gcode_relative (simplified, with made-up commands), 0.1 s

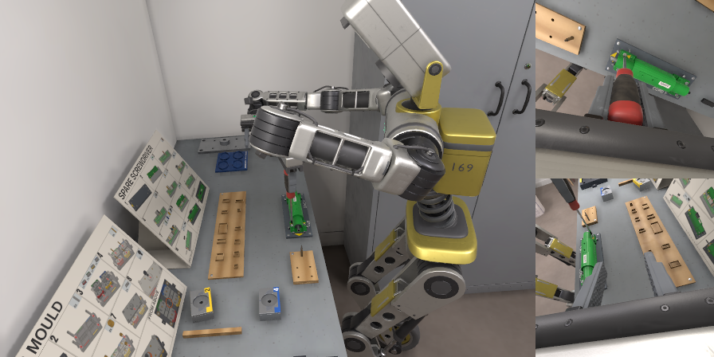R 544 -189 192, -21 86 -47, 97 24 0, 50. L 360 36 181, 0 0 -100, 50 -87 0, 29. Base. Camera 128 903 758, 28 -81 -52, -96 -29 -7

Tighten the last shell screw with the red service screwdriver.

T2 G91 G1 X0.9 Y-0.3 Z-0.3 A0.0 B0.0 C12.6 S22.2
